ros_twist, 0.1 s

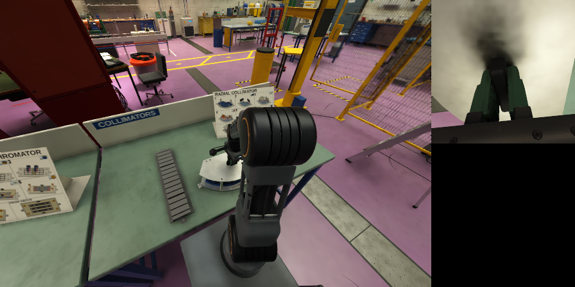R 370 -142 112, 1 0 -100, 100 -3 1, 14. Base. Camera 13 130 675, 63 -32 -71, -45 -89 0

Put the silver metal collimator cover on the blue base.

twist: {linear: {x: -0.003, y: 0.000, z: -0.016}, angular: {x: 0.00, y: 0.00, z: 0.00}}
gripper: {position: 0.000}
cmd_vel: {linear: {x: 0.000, y: 0.000}, angular: {z: 0.00}}
